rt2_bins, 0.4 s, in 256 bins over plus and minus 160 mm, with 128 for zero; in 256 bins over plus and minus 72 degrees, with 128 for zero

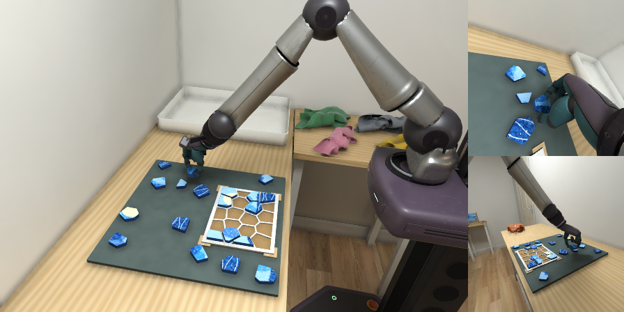R 649 -92 67, 2 -2 -100, 77 -64 3, 22, tips 15 20 124, 15 72 126, 6 43 68, -10 41 61, -21 40 55. Base. Camera 401 736 659, 12 -84 -53, -98 -18 5

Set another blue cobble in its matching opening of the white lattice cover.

0 60 190 128 128 128 139 235 128 128 128 128 128 128 128 128 128 128 128 128 128 128 128 128 128 128
